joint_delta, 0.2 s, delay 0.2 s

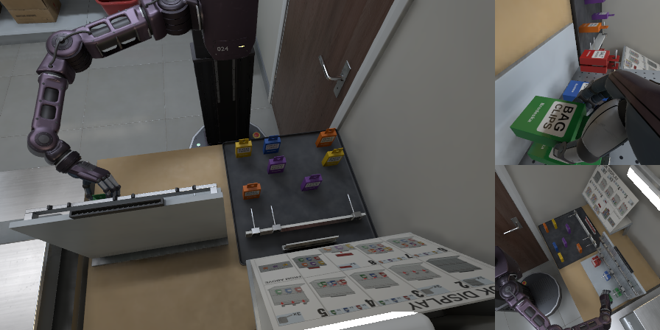R joints 86 76 -101 66 150 -55 -138, 528 -442 1012, 67 -3 -74, 4 100 0, 48, tips 13 9 105, 18 70 105, 3 70 106, -10 64 103, -23 65 92. Torso joints 713. Base. Camera 881 -136 1768, -44 13 -89, 21 98 4

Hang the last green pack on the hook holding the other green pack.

R494466508453505487496486t501521497i500487498m500493499r500500500l500500500 B500500500
